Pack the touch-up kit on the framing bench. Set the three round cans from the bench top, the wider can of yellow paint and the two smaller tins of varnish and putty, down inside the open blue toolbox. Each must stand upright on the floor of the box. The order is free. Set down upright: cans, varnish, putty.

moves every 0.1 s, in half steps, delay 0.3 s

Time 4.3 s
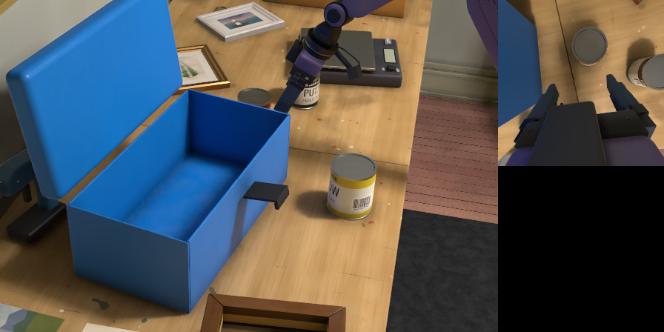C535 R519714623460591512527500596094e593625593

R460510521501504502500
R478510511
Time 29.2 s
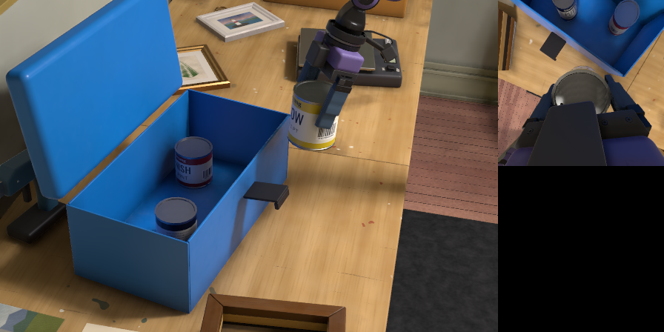C535 R526681558468594486459500591087e610613571

R391502492501480504500
R397526492501480504500
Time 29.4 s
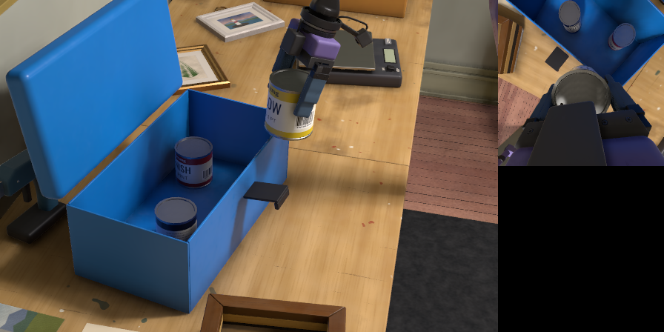C535 R515677556470594483451501587087e599617569

R405544491499480502500
R416560492499482502500
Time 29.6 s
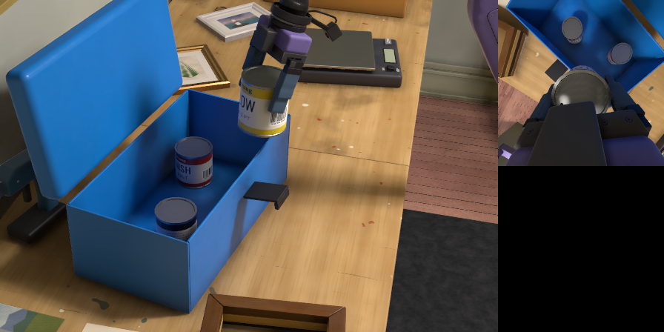C535 R503678555471594481444500583087e587623569

R429568492501484502500
R447558491501490502500
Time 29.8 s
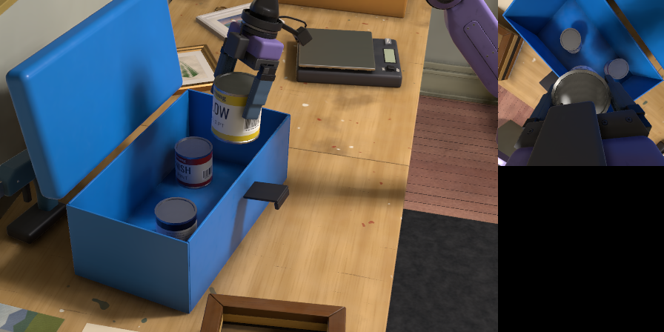C535 R492683554473594478438501578087e575631568

R467538493501496502500
R484516496
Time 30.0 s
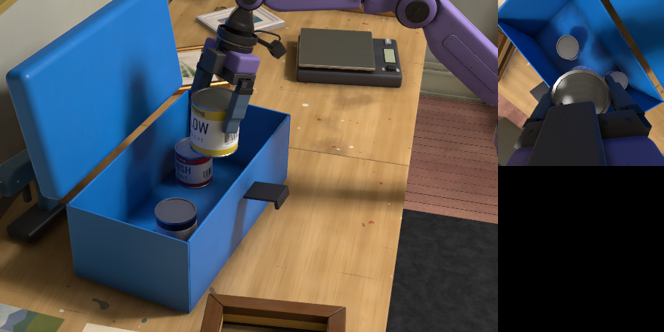C535 R485691553475594476433500574087e567640567

hold
hold
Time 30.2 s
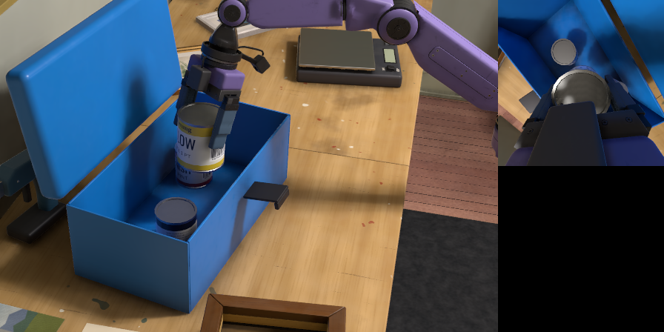C535 R481697553475594476431500573087e563644566

hold
R501510502501500498500
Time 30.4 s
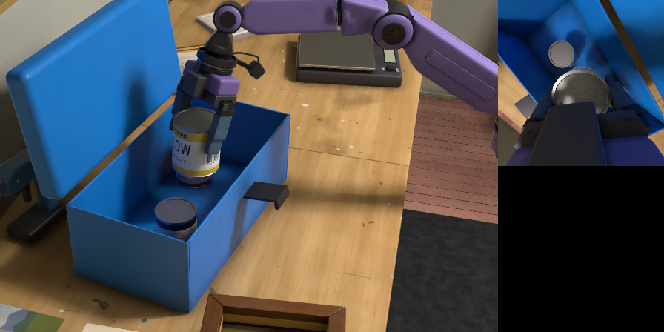C535 R480697552474594476431500573087e562645565

R503532503505500494500
R505564503506500494500
R505586503506498494500
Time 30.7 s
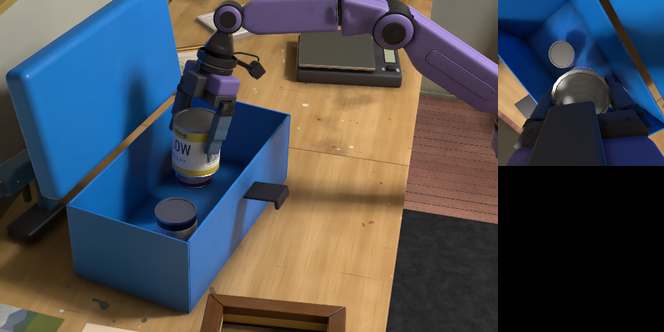C535 R480698552474594476431500573087e562645565

R503584503
R501564502
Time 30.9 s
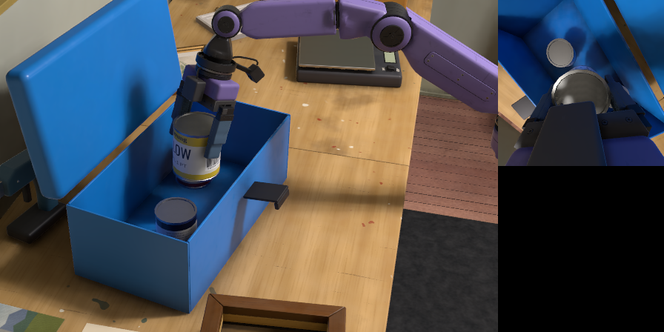C535 R480703553477595478432500573087e561647565

R500540500
R500520500e499514502
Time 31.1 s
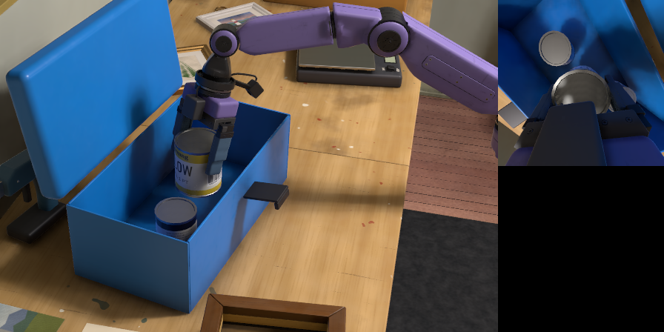C535 R481714553479596480431500572087e559650565

R500504500
hold
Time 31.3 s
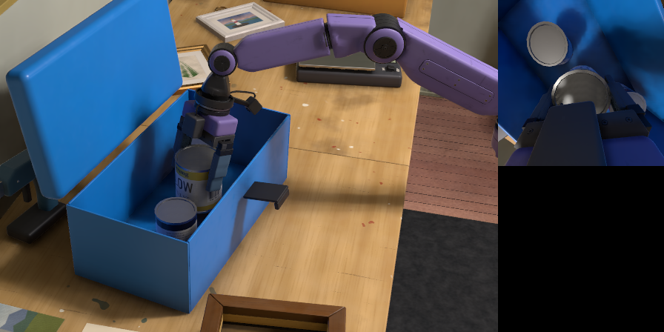C535 R481720553479596480431500572087e559652565

R502496499
hold
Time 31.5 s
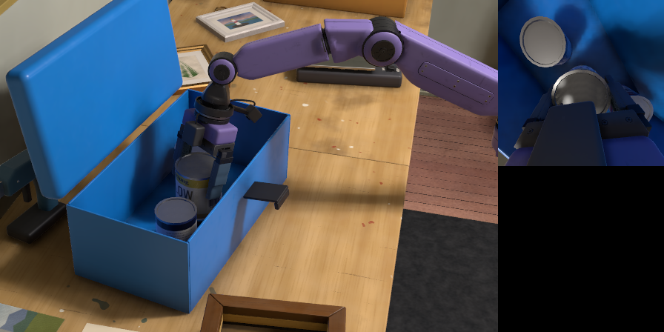C535 R481722553479596480431500572087e559653565

hold
R500500500
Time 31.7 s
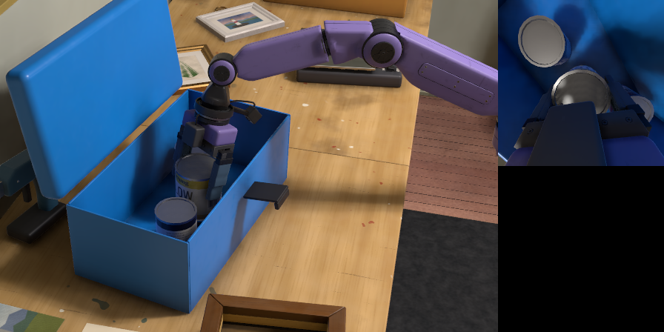C535 R481722553479596480431500572087e559653565

R500506500
R500508500
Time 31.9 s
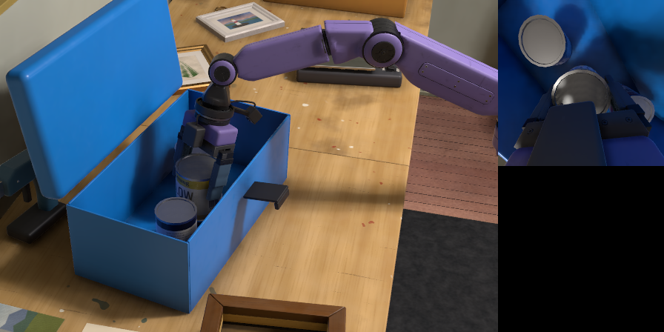C535 R481722553479596480431500572087e559653565

R500508500
R501508502
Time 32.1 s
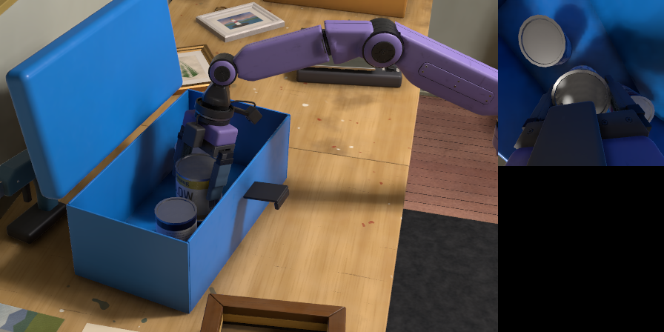C535 R481723553479596480431500572087e559654565

R500496500
R501496502
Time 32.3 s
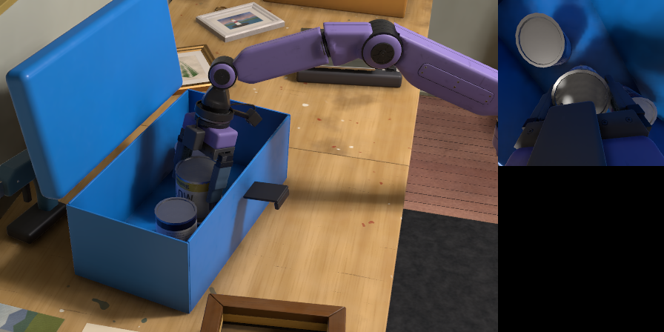C535 R481724553479596480431500572087e558654565

hold
hold
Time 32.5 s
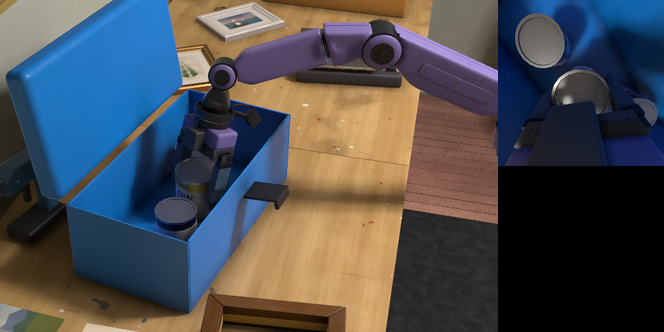C535 R481724553479596480431500572087e558654565

hold
hold
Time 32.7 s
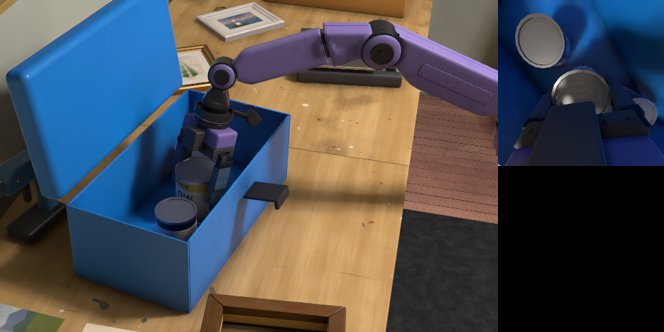C535 R481724553479596480431500572087e558654565

R500500500500500500510
hold
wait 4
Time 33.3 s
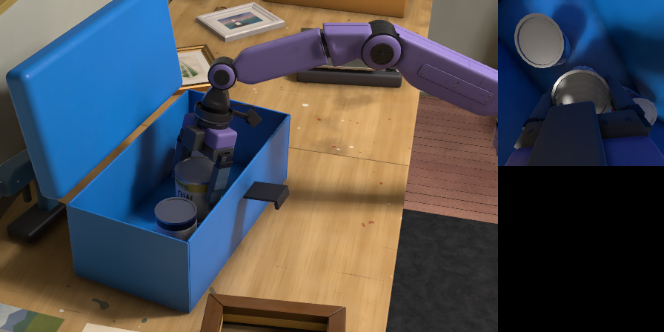C535 R481724553479596480431500572087e558654565

R502502499
hold
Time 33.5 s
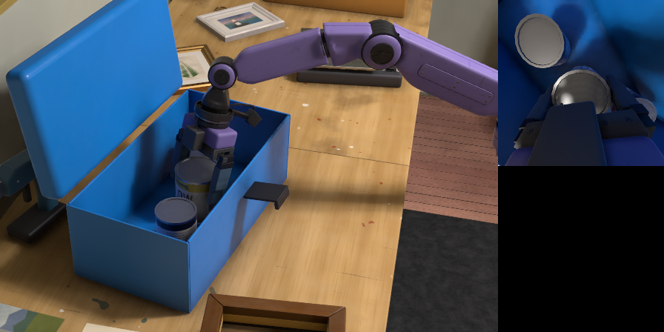C535 R481724553479596480431500572094e558654565

R502490501
R503474503
R504450505
R506426506
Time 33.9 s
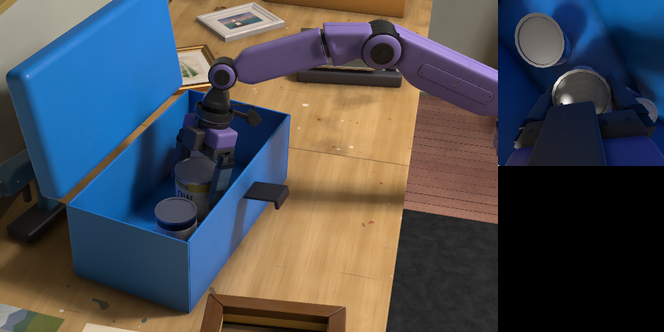C535 R481724553479596480431500572094e559653565

R508410506
R509408508
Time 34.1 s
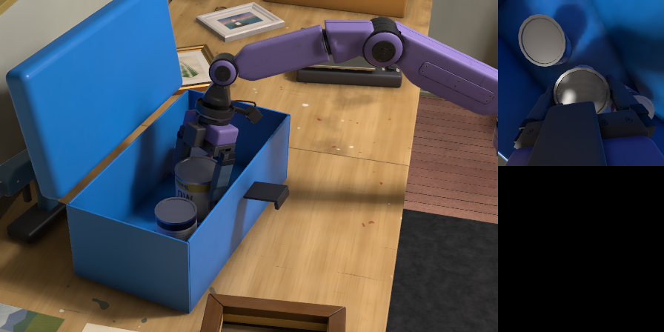C535 R481720554479596480431500572094e560651566

R514410504
R518416499
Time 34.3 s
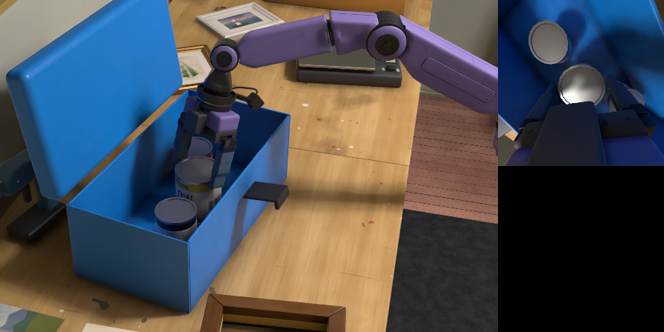C535 R482711554479596480431500572094e561647566

R516434497
R512456498
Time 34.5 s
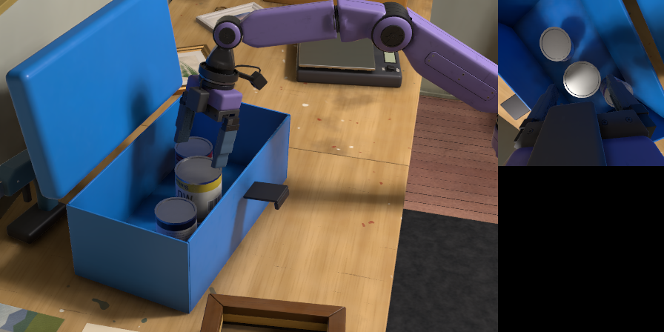C535 R483700555479596480431500572094e563643566

R506478500
hold
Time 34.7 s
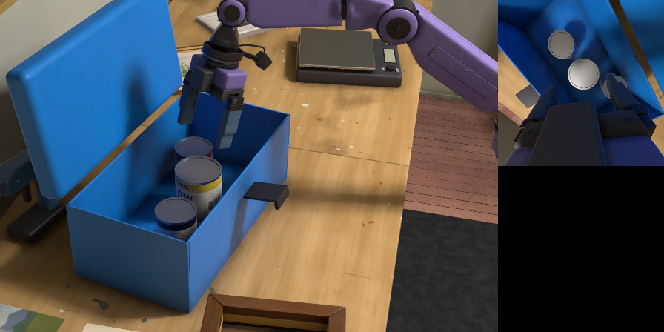C535 R485691555479596480431500572094e565640565

hold
hold
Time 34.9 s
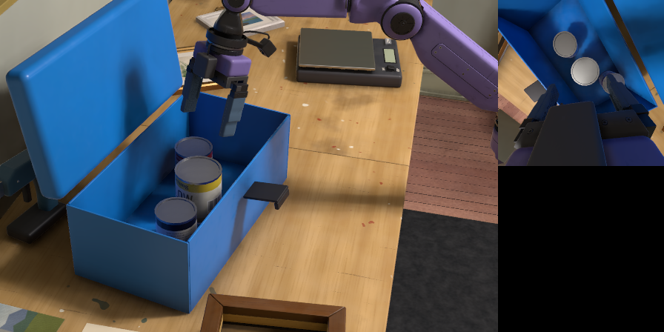C535 R486687555479596480431500572094e566639565

hold
R500500500
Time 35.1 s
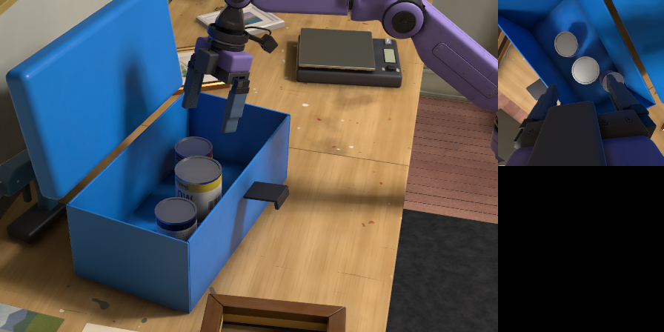C535 R486687555479596480431500572094e565639565

hold
hold
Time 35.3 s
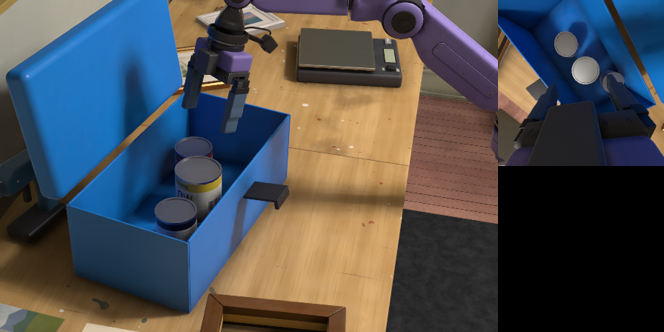C535 R486687555479596480431500572094e565639565

hold
hold
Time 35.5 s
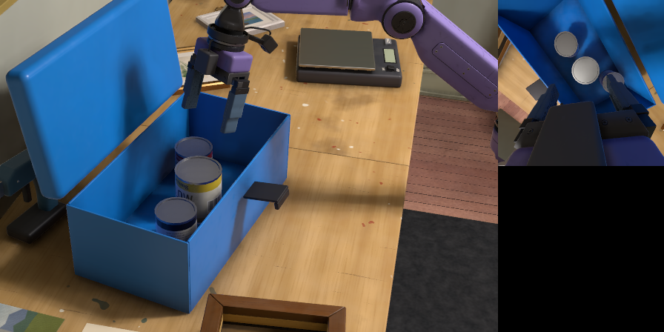C535 R486687555479596480431500572094e565639565

hold
hold
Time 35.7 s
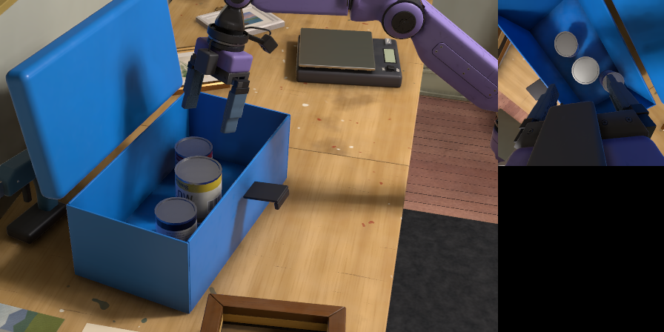C535 R486687555479596480431500572094e565639565

done
